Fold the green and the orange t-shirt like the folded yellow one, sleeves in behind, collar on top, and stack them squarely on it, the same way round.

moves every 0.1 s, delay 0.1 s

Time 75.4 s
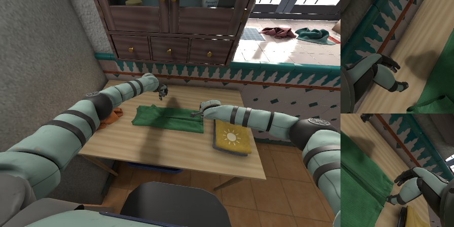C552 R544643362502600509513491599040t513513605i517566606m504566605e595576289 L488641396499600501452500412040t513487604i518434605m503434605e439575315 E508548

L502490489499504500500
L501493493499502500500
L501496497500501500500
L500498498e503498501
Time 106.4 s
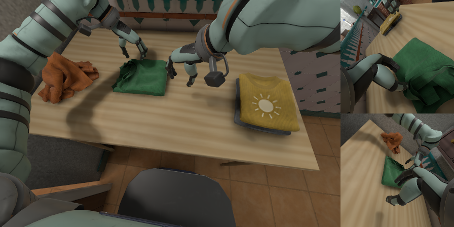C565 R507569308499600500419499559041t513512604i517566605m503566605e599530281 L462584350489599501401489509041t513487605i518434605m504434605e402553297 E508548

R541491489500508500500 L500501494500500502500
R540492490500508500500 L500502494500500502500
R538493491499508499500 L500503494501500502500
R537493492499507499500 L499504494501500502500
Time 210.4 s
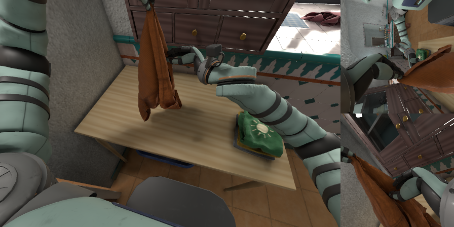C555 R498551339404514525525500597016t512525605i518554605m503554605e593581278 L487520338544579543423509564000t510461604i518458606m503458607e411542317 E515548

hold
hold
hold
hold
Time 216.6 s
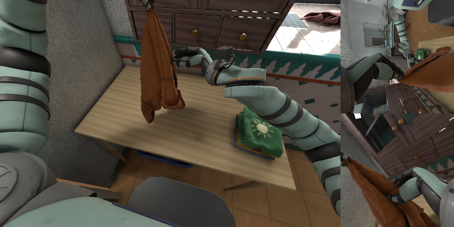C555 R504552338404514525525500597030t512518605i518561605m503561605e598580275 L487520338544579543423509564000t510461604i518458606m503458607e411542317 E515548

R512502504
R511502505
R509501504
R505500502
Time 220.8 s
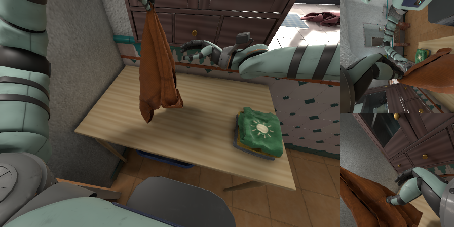C555 R511554350401513489489499599043t512512605i518567605m503567605e601526278 L487520338544579543423509564000t510461604i518458606m503458607e411542317 E515548

R496500502500484499500
R492501500500484499500
R488500499500486500500
R487500497499489500500
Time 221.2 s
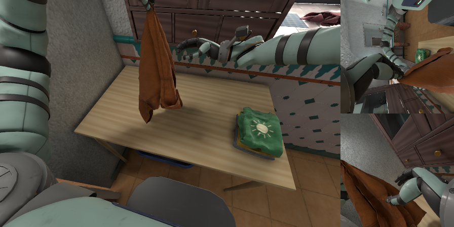C555 R508555350407514466466499594043t512512605i518567605m503567605e589521283 L487520338544579543423509564000t510461604i518458606m503458607e410542316 E515548

R487499495500493500500
R487498494500497500500
R487498492500499500500
R488498491
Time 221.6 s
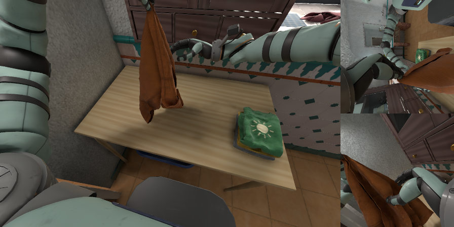C555 R502555349411514458457500590043t512512605i518567605m503567605e583522286 L487520338544579543423509564000t510461604i518458606m503458607e411542316 E515548

R489498492
R490499492
R492499493
R496498495
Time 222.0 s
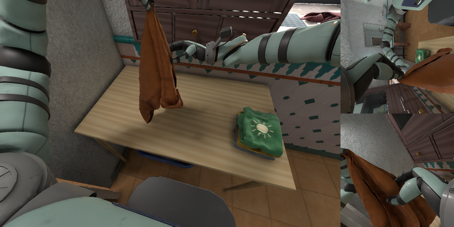C555 R497555346411514458457500590043t512512605i518567605m503567605e583521287 L487520338544579543423509564000t510461604i518458606m503458607e411542317 E515548

hold
hold
hold
hold
hold
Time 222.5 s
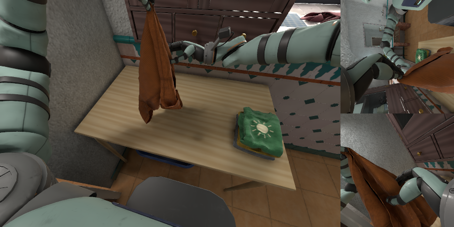C555 R497555345411514458457500590043t512512605i518567605m503567605e582521286 L487520338544579543423509564000t510461604i518458606m503458607e411542316 E515548

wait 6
R500498498t501507500i500495500m500495500
R498498497
Ri500495500m500495500
Rt500505500i500495500m500494500
Rt500504500i500496500m500495500
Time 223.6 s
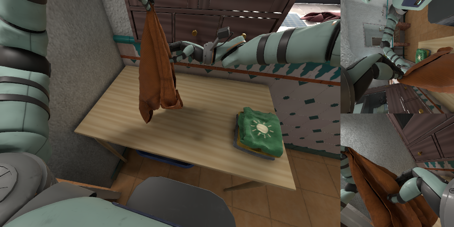C555 R496555345411514458457500590033t513517605i518563605m503563605e582521287 L487520338544579543423509564000t510461604i518458606m503458607e411542316 E515548

Rt500504500i500496500m500494500
Rt500505500i500496500m500494500
Rt500505500i500496500m500494500
Rt500505500i500496500m500494500
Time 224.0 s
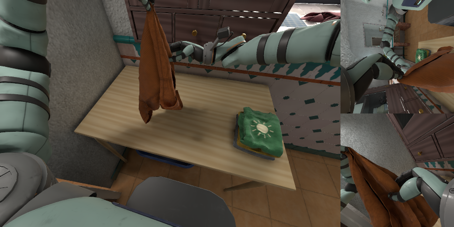C555 R496555345411514458457500590021t513523605i518557605m503555606e582521287 L487520338544579543423509564000t510461604i518458606m503458607e410542316 E515548

Rt500505500i500496500m500494500
Rt500505500i500495500m500494500
Rt500505500i500495500m500494500
Rt499506500i500495500m500494500
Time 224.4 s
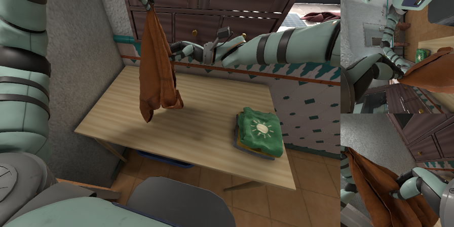C555 R496555345411514458457500590009t513528605i517552605m503548606e582521287 L487520338544579543423509564000t510461604i518458606m503458607e411542316 E515548

Rt499506500i500495500m500494500
Rt500506499i500495500m500494499
Rt500507499i500495500m500494499
Rt500507499i500494500
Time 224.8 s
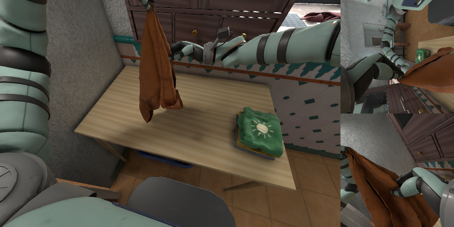C555 R496555345411514458457500590000t513533605i518547606m503543606e582521287 L487520338544579543423509564000t510461604i518458606m503458607e411542316 E515548

Rt500503499i500493499
Ri500492498
Rt501511497m501495498
Rt502525491i498487494m501492495
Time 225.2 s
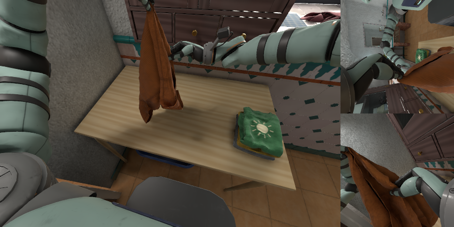C555 R496555345411514458457500590000t512530606i518543606m503541606e582521287 L487520338544579543423509564000t510461604i518458606m503458607e411542316 E515548

Rt504536483i497480490m502488493
Rt505538480i498477488m502487492
hold
hold
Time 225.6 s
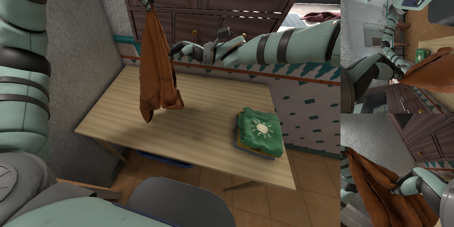C555 R496555345411514458457500590000t513534606i518545606m503540606e582521287 L487520338544579543423509564000t510461604i519458606m503458607e411542316 E515548

hold
hold
hold
hold
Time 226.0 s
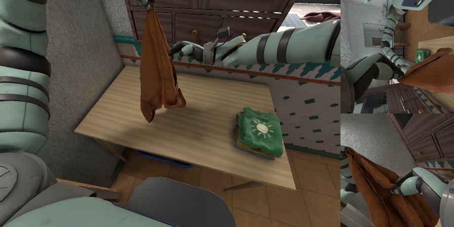C555 R496555345411514458457500590000t514534606i518545606m504540606e582521287 L487520338544579543423509564000t510461604i519458606m503458607e411542316 E515548

R506496499501502499500
R512492499501505498500
R516490498501507497500
R517489497501507497500
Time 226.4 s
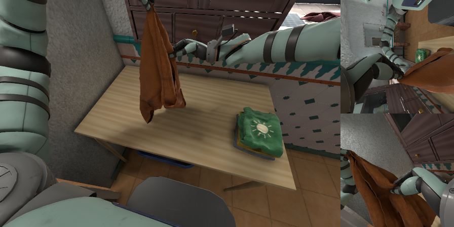C555 R499553345409516462462500592000t514534606i518545606m504540606e585519285 L487520338544579543423509564000t510461604i518458606m503458607e411542316 E515548

R518488498501507497500
R518488499501508497500
R518488499501508496500
R517488498501507496500
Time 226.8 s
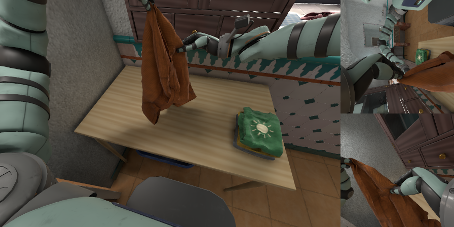C555 R506549346406521474473500596000t514534606i518544606m504540606e591514279 L487520338544579543423509564000t510461604i518458606m503458607e410542317 E515548

R515489498501506497500
R513491498501505498500
R508495499
hold
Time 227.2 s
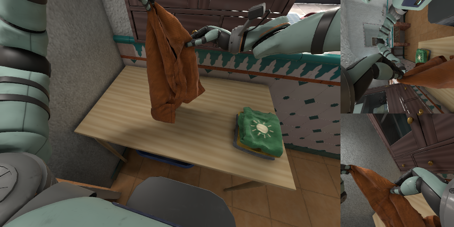C555 R512546346405525482481500598000t514534606i518544606m504540606e596509274 L487520338544579543423509564000t510461604i519458606m503458607e410542317 E515548

hold
hold
R500498498
R500498498500501500500
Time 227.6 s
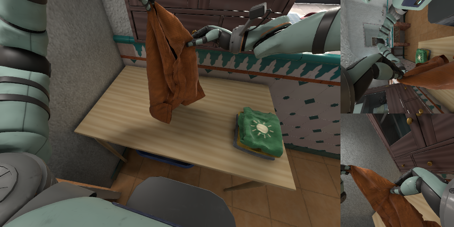C555 R513546346405525482481500598000t514534606i518544606m504540606e596509274 L487520338544579543423509564000t510461604i519458606m503458607e411542317 E515548

hold
hold
hold
hold
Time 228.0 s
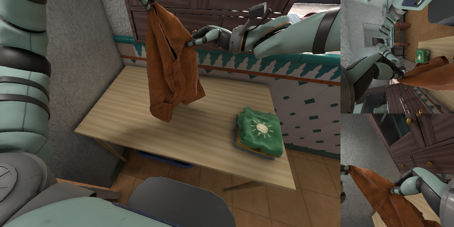C555 R513545346405526483482500598000t514534606i518544606m504540606e596509274 L487520338544579543423509564000t510461604i519458606m503458607e410542317 E515548

hold
hold
hold
hold
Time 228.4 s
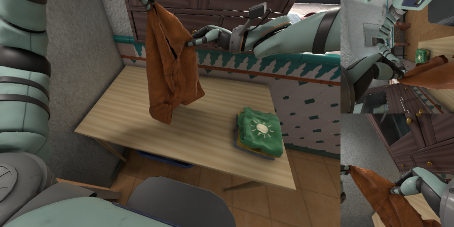C555 R513545346405526483482500598000t514534606i518544606m504540606e596509274 L487520338544579543423509564000t510461604i518458606m503458607e410542317 E515548

hold
hold
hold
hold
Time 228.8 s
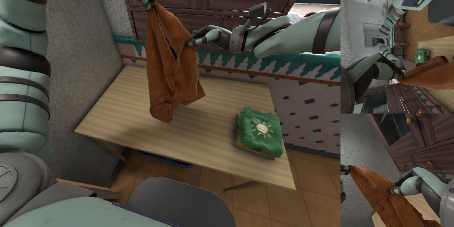C555 R513545346405526483482500598000t514534606i518544606m504540606e596509274 L487520338544579543423509564000t510461604i519458606m503458607e410542317 E515548

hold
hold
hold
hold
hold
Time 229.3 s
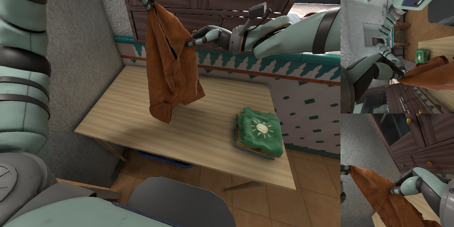C555 R513545346405526483482500598000t514534606i518544606m504540606e596509274 L487520338544579543423509564000t510461604i519458606m503458607e410542317 E515548

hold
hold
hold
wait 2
Lt507467482
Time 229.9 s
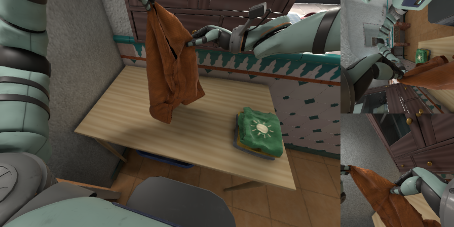C555 R513545346405526483482500598000t514534606i518544606m504540606e596509274 L487520338544579543423509564000t510461604i519458606m503458607e410542317 E515548

R501498498 L500497498500499500500t506472486i497516492m501511493
R501497498 L499496498t503492496i499498500m500495498
R500496498500501499500 L498496498500498500500t502517501i501481501m500483499
R500496498 L498496498t503526501i500477500m501479499
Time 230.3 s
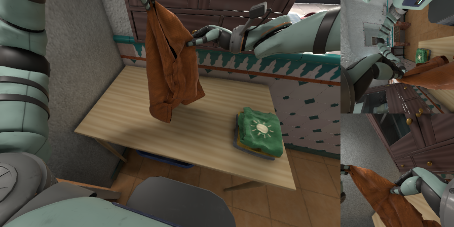C555 R513545346405526483482500598000t514534606i518544606m504540606e596509273 L486520338544579543423509563000t510459604i519457606m502455608e410541316 E515548

R500496497 L497496498499498501500t504530500i498478498m502482497
R500496497501501499500 L497496499t501521499i498486498m501487498
R500496498 L497497499500498501500t500510499i499494499m500494499
R500496498 L497497498500498500500m500498500
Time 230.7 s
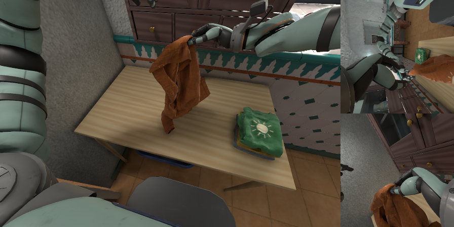C555 R513544346405527484484500599000t514534606i518544606m504540606e596508273 L485519338542580543421509561040t514486604i518433605m504434605e409540316 E515548

R500496498500501500500 L497497498499498500500
R500495497 L496497499499498501500
R500495497500501499500 L495497499499498501500
R501495497 L495497499
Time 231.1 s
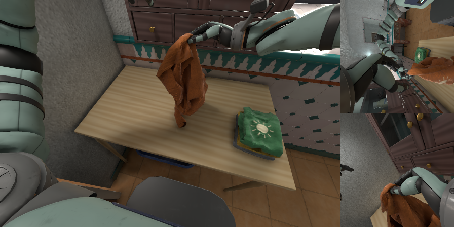C555 R512543346405527485485500599000t514534606i518544606m504540606e596507272 L483518338540580544419509558046t513490604i518431605m504431605e408539315 E515548

R501495498500501500500 L495498499500498500500
R500495498500501500500 L495498499500497501500
R500494497500501499500 L495498499499497501500
R500494497501501499500 L495498500498497501500
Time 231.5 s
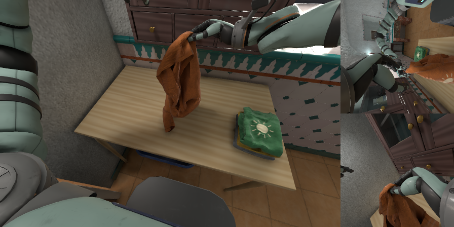C555 R512542345405528487486500599000t514534606i518544606m504540606e596506271 L481518339539581544417509556046t513490604i518431605m504431605e406538314 E515548

R500494497501502498500 L494499500496495501500
R501493497502503498500 L493499501494492501500
R501493497502503498500 L492499501493490501500
R500493497502503497500 L491500502493489501500
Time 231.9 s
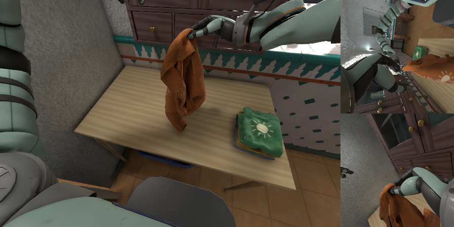C555 R512540345405531489489499599000t514534606i518544606m504540606e597504269 L478518339534584543414510550046t513490604i518431605m504431605e403537312 E515548

R500491496503503497500 L489501502493489501500
R501491496503503497500 L488502502492489501500
R501492497502503497500 L488503503492489501500
R501491497502502497500 L487504504492489501500
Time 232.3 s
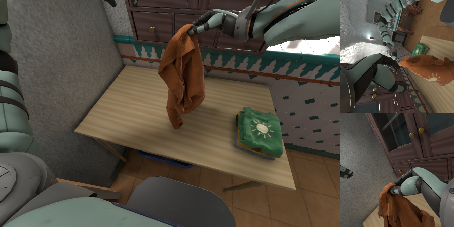C555 R513537344407535496494495600000t514534606i518544606m504540606e598502267 L473519341526589537406514531046t513490604i518431605m504431605e399535309 E515548

R501490496502503498500 L486504504492489501500
R502491496502503498500 L486505503492489501500
R502491496503503497500 L486505503492489501500
R501491496503503497500 L486506504492489501500
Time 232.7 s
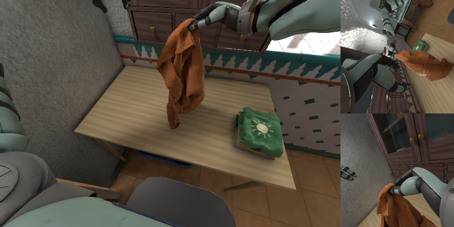C555 R513533344408539500497493600000t514534606i518544606m504540606e599500265 L466522343519594529402516513046t513490604i518431605m504431605e395534305 E515548

R501490496502503497500 L487507504492489501500
R502491497502503497500 L487507504492489501500
R502491497503503497500 L488507503492489501500
R502491496503503497500 L489508503492489501500
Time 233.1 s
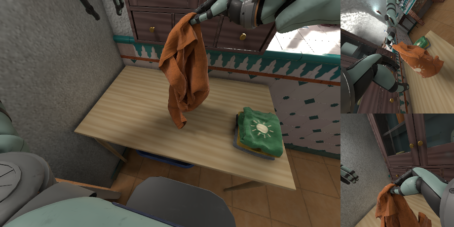C555 R513530343410543506501489599000t514534606i518544606m504540606e599499262 L460525345514597521401515497046t513490604i518431605m504431605e391534301 E515548

R502491496502503497500 L490508503492489501500
R502491496502503497500 L492507503492489501500
R501492496503503497500 L493508502492489502500
R501493496503503498500 L495508502492489501500
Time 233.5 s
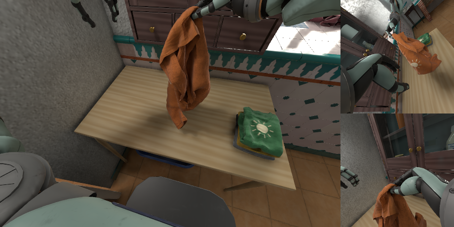C555 R514527342413547512506485599000t514534606i518544606m504540606e600497260 L455530347510599510404512476046t513490604i518431605m504431605e388533298 E515548

R501493497502503498500 L496508502492489497500
R502493497502503498500 L496509502491489494500
R501493496502503497500 L496510501491490492500
R500493496502502497500 L496510501491490491500
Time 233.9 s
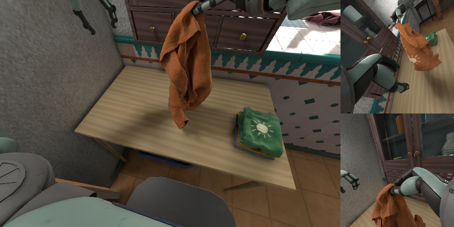C555 R514525342415550518510481598000t514534606i518544606m504540606e601498260 L452534348513599498409511459046t513490604i518431605m504431605e386533295 E515548

R500493496502502498500 L496511501491490491500
R501493497502503498500 L497513501491490491500
R502494497502503498500 L498514502491491491500
R502494497502503498500 L497514502491491491500
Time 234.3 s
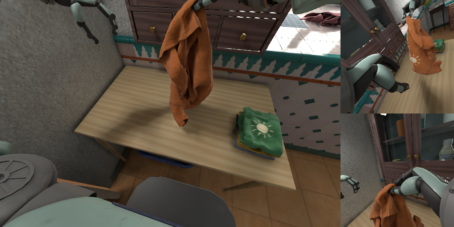C555 R515522341418553522513478597000t514534606i518544606m504540606e601496258 L451540349528595487419516444046t513490604i518431605m504431605e382535290 E515548

R502494497501502498500 L498514501491490492500
R501494496501502498500 L498514501491490492500
R501494496502503498500 L497515501491491492500
R501494497502503498500 L497516501492491492500e495507493
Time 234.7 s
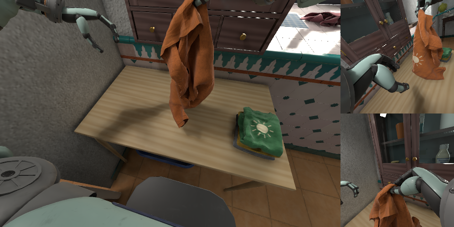C555 R515520341421555526515476596000t514534606i518544606m504540606e601495257 L450547350542588479430517431046t513490604i518431605m504432605e379535285 E515548

R501494497502502498500 L499516501492491492500e495511494
R501495497502502498500 L499517501492491492500e496512496
R501495497501502498500 L499516501492492492500e496513496
R501495497501502498500 L498516501492492493500e496514496
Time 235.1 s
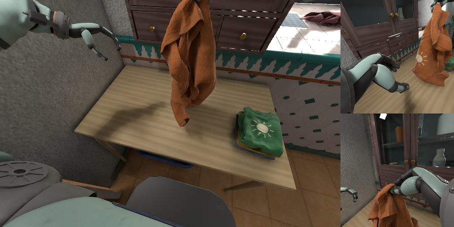C555 R515518340423556530518473595000t514534606i518544606m504540606e600494256 L450553351554580476441516421046t513490604i518431605m504432605e376538281 E515548

R501495496502502498500 L498516500493492493500e496516496
R502496497502503498500 L499516500493492493500e496520497
R500498497499499501500 L500499497500500500500
hold
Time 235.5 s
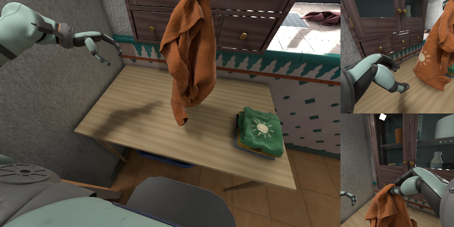C555 R516517340426558535520470593000t514534606i518544606m504540606e599492255 L449558352562574474449513415046t513490604i518431605m504432605e375541280 E515548

hold
hold
hold
hold
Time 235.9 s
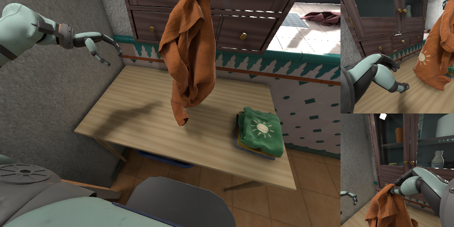C555 R515517340425557532519472594000t514534606i518544606m504540606e599492255 L449558352562574474449513415046t513490604i518431605m504432605e375541280 E515548

hold
hold
hold
hold
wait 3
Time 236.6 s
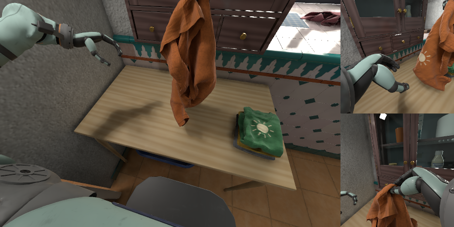C555 R515517340425557532519472594000t514534606i518544606m504540606e599492255 L449558352562574474449513415046t513490604i518431605m504432605e375541280 E515548

hold
hold
hold
B500498500
B500489500
